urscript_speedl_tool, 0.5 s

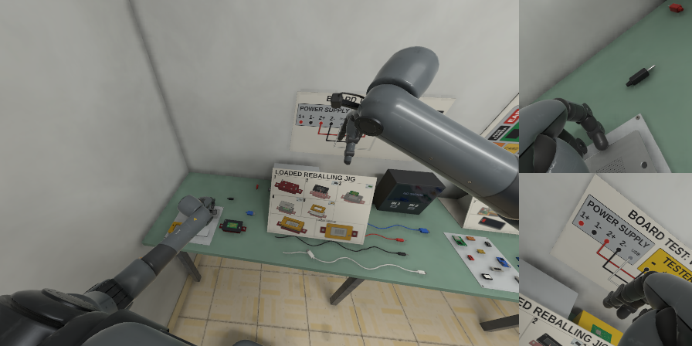R 242 267 414, 0 100 0, 29 0 96, 96, tips 17 -13 122, 29 106 123, 6 107 125, -18 107 121. L -250 730 532, -1 100 2, -1 2 -100, 28, tips 17 -16 109, 27 -77 111, 6 -44 66, -13 -42 59. Base. Camera 742, 0 66 75, 100 0 0

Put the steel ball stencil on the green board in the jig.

speedl(in_tool([0.000, 0.000, 0.000, 0.00, 0.00, 0.00]), a=5) # right
rq_move(0) # right
set_thumb([0.000, 0.000, 0.000]) # right
set_index([0.000, 0.000, 0.000]) # right
set_middle([0.000, 0.000, 0.000]) # right
set_ring([0.000, 0.000, 0.000]) # right
speedl(in_tool([-0.001, 0.000, -0.011, 0.00, 0.00, 0.00]), a=5) # left
rq_move(187) # left
set_thumb([0.000, 0.000, 0.000]) # left
set_index([0.000, 0.000, 0.000]) # left
set_middle([0.000, 0.000, 0.000]) # left
set_ring([0.000, 0.000, 0.000]) # left
set_base([0.000, 0.000, 0.000])
